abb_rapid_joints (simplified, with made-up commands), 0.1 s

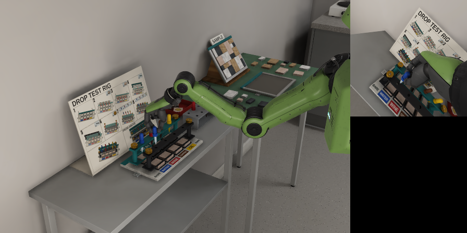R joints 45 6 78 -87 7, 689 -221 160, 0 0 -100, 98 -18 0, 4, tips 14 37 124, 23 62 125, 6 49 124, -10 41 59. Torso joints 767. Base. Camera 427 1174 972, 12 -87 -47, -99 -13 0
MoveAbsJ [45.3,6.3,78.3,-86.8,7.5], v10, fine, tool0;
g_MoveTo 3.6;
Set_thumb [14.2,36.6,123.9];
Set_index [23.3,61.7,125.1];
Set_middle [5.9,48.7,123.5];
Set_ring [-10.0,41.3,59.1];
Set_torso [767.2];
Set_base [0.0,0.0,0.0];

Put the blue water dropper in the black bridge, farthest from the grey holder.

MoveAbsJ [45.2,6.3,78.6,-86.8,7.5], v20, fine, tool0;
g_MoveTo 0.0;
Set_thumb [14.9,40.3,123.2];
Set_index [22.9,58.7,124.0];
Set_ring [-10.0,41.4,59.1];
